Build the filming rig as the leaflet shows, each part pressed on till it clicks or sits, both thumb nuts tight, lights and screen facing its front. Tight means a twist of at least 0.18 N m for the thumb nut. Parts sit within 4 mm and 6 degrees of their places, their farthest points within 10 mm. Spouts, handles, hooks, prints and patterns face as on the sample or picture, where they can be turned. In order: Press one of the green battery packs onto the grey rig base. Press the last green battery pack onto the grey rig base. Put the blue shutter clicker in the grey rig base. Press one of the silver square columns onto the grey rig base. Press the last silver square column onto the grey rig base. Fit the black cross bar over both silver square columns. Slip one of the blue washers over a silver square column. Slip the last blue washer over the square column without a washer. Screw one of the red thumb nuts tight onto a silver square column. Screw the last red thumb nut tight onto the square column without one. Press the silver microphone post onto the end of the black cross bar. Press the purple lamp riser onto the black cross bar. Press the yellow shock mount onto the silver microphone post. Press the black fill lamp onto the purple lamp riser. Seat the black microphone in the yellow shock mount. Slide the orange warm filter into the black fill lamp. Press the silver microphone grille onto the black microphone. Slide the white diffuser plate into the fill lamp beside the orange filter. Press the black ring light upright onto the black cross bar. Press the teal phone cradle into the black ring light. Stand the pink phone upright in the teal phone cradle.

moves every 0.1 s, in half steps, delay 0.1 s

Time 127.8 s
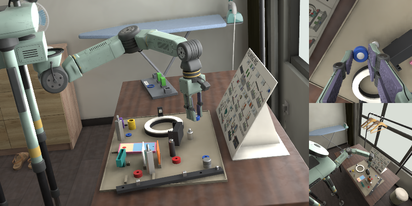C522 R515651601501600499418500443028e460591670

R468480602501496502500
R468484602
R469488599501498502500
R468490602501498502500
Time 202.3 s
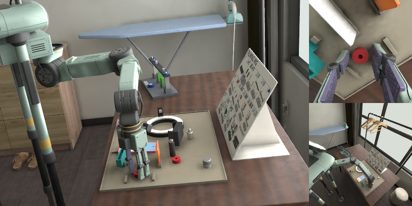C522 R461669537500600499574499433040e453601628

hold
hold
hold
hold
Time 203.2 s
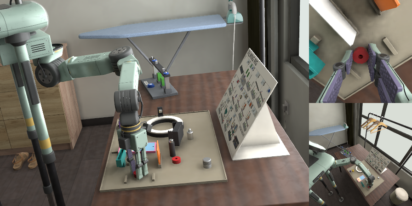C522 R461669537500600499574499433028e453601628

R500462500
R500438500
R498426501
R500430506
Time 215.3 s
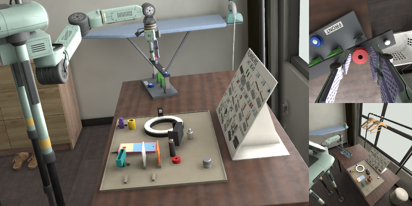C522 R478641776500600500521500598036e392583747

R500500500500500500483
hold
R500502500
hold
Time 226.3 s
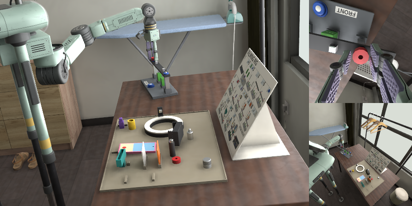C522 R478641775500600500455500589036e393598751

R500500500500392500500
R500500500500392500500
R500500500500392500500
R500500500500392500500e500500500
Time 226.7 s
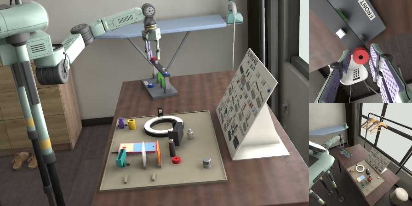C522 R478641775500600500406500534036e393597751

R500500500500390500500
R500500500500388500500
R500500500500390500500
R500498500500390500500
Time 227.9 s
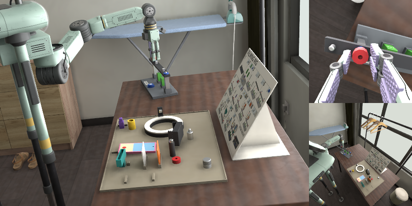C522 R478641776499600500554500416036e393592750

R500500500500390500500
R500498500502390499500
R500500500500390500500
R500500500500390500500e499494498
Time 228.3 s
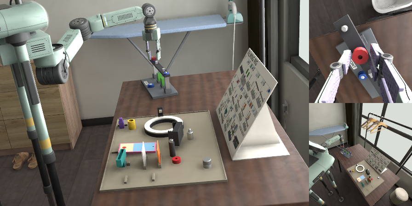C522 R478641776500600500599500483036e392589749

R500500500500390500500
R500500500500390500500
R500500500500390500500
R500500500500394500500
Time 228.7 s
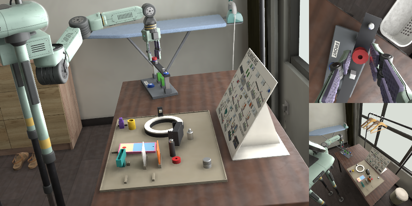C522 R478641776500600500579500561036e392587749

R500500500500414500500
R500500500500438500483
R500500500500466500500
R500500500
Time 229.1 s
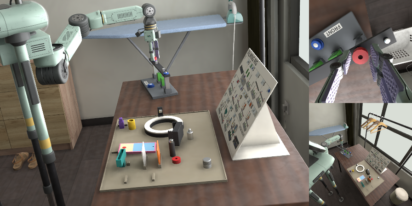C522 R478641776500600500525500597034e392584748

hold
hold
hold
hold
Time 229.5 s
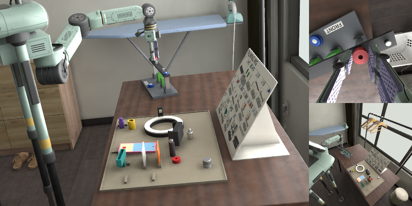C522 R478641776500600500521500598028e392584748

hold
hold
R501502502500546500500
R501502502500592500500
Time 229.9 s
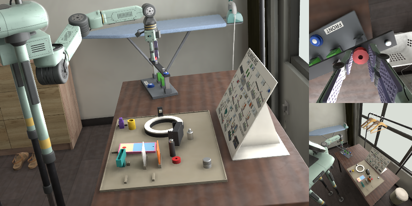C522 R478641776500600500521500598028e392584748

R501502502500608500500
R499502503500610500500
R499500503500610500500
R501500502500612500500
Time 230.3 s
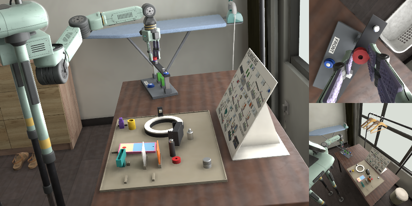C522 R478641776500600500582500558028e392587749

R501500502500612500500
R501500502500608500500
R501500502500612500500
R501500502500612500500
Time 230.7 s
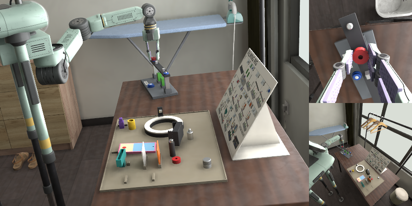C522 R478641776500600500598500479028e392590750

R501500502500610500500
R501500502500608500500
R500500500500610500500
R500500500500610500500
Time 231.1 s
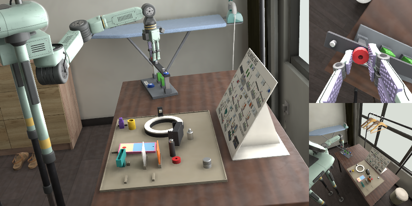C522 R478641776500600500550500413028e392592750

R501500502500608500500
R500500500500612500500
R500500500500610500500
R500500500500608500500
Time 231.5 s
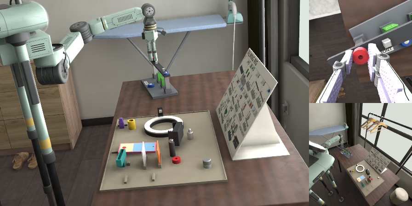C522 R478642776500600500468500405028e392594751

R500500500500610500500
R500500500500610500500
R500500500500608500500
R500500500500608500500
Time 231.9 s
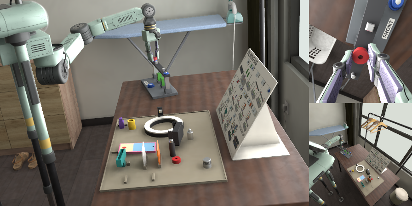C522 R478642776500600500409500460028e392596751

R498500501500608500500
R498500501500610500500
R500500500500608500500
R500500500500604500500
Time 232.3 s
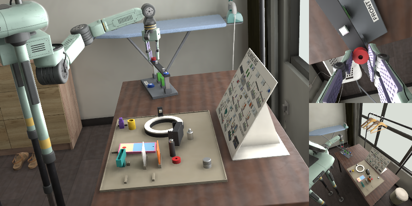C522 R478642776500600500408500540028e393598751

R500500500500586500500
R499500503500562500510
R499500503500534500508
R500500500
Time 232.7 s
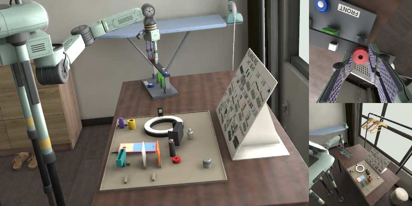C522 R478642776500600500451500587030e393599751

hold
hold
hold
R500500500500454500500
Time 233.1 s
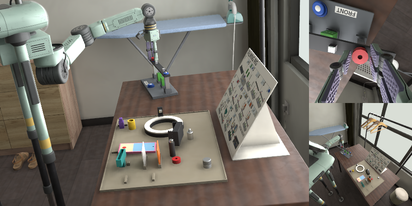C522 R478642776500600500455500589036e393599751

R500500500500408500500
R500498500500392500500
R500498500500392500500
R498500501500392500500
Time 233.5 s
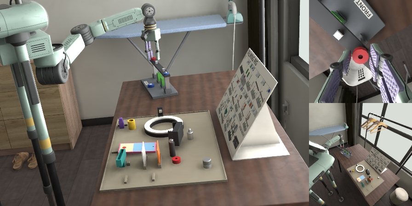C522 R478641776500600500410500544036e393598751

R498502501500390500500e498500501
R500500500500392500500
R502500499500390500500
R500500500500390500500
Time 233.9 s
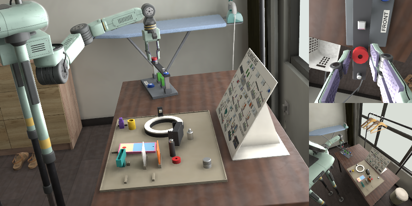C522 R478641776500600500407500463036e393597751

R500500500500392500500
R500500500500392500500
R500500500500388500500
R500500500500388500500
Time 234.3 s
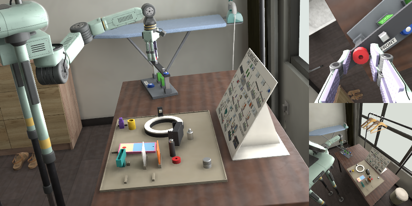C522 R478642776500600500464500407036e392595751

R500500500500390500500
R500500500500392500500
R500500500500394500500
R500498500500390500500
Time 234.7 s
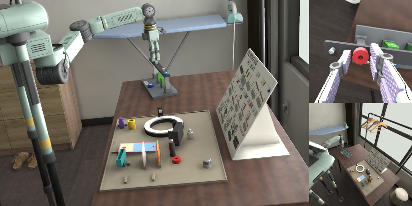C522 R478642776500600500545500411036e392593750

R500500500500390500500
R500500500500392500500
R500500500500390500500e499494498
R498500501500390500500
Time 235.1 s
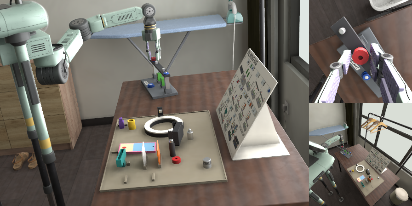C522 R478641776500600500596500473036e392590750

R500500500500390500500
R500498500500392500500
R500500500500390500500
R500500500500388500500
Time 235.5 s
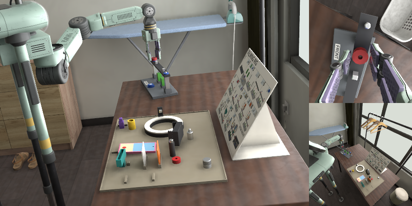C522 R478641776500600500585500553036e392588749

R500500500500396500500
R500500500500414500500
R500500500500438500483
R500500500500466500500
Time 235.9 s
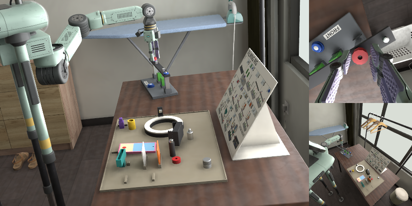C522 R478642776500600500529500596036e392585748

R500502500
hold
R501502502
hold
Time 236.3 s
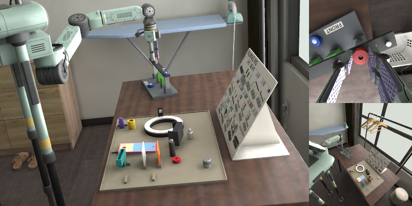C522 R478642776500600500520500598028e392584748

hold
hold
hold
R501502502500546500500
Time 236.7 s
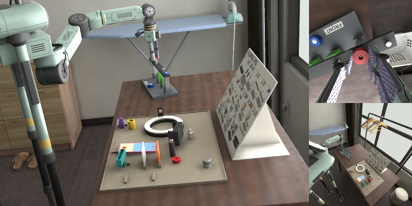C522 R478642776500600500520500598027e392584748

R501502502500590500500
R501502502500604500500
R501502502500604500500
R501502502500606500500
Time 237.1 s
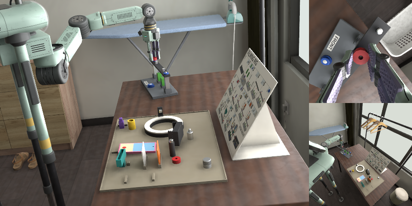C522 R478642776500600500574500567027e392586748

R501502502500606500500
R500502500500604500500
R500502500500606500500
R500502500500604500500
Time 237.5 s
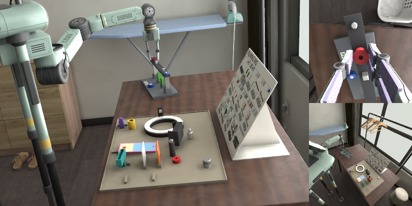C522 R478642776500600500600500494027e392589749

R500502500500606500500
R500500500500606500500
R500500500500606500500
R500500500500606500500
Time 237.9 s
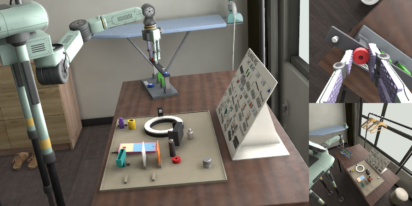C522 R478642776500600500566500425027e392592750

R500500500500608500500
R500500500500606500500
R498500501500606500500
R498500501500606500500
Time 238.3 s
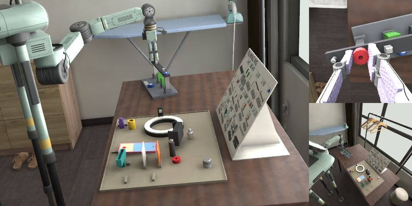C522 R478642776500600500490500400027e392594751

R498500501500604500500
R498500501500606500500
R498500501500604500500
R498500501500604500500
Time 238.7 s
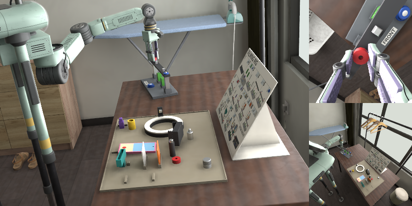C522 R478642776500600500422500438027e393596751

R498500501500604500500
R499500503500606500500
R499500503500600500500
R499500503500584500500
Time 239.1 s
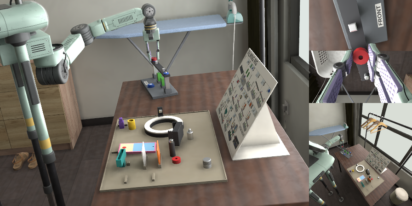C522 R478642775500600500401500512027e393597751

R499500503500560500500
R499500503502532499500
hold
R499500503500502500500
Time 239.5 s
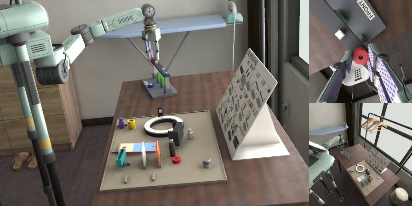C522 R478642775500600500412500547027e393598751

R499500503500502500500
hold
R499500503500504500500
R499500503500522500500
R499500503500538500500
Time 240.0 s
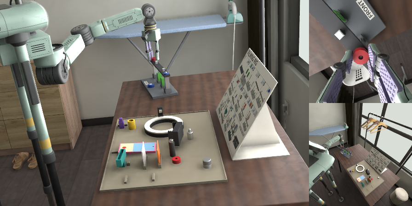C522 R478642775500600500413500550027e393598751

R499500503500538500500
R499500503502530499500
R499500503502518499500
hold
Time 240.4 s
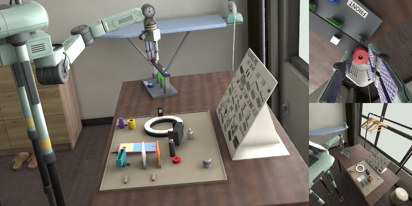C522 R478642775500600500427500569028e393598751

hold
R499500503500526500500
R501500502500550500500
R501500502500548500500
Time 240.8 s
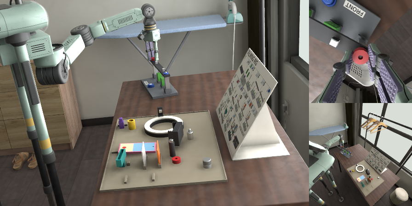C522 R478642776500600499437500577028e393598751

R501500502502536499500
R501500502502522499500
hold
hold
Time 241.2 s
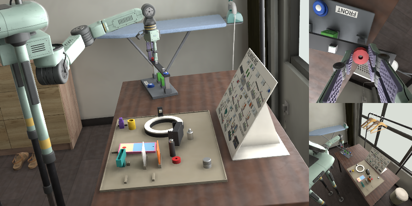C522 R478642776500600500455500589028e393599752

R499500503500502500510
R499500503500502500508
hold
hold
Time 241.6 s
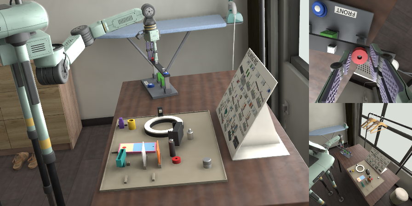C522 R478642776500600500455500590036e393599752

hold
hold
R502500499500454500500
R502500499500408500500
R500500500500392500500
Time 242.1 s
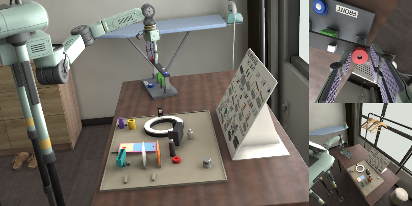C522 R478642776500600500444500583036e393599751

R498500501500392500500
R500500500500392500500e500500500
R500500500500392500500
R500500500500392500500
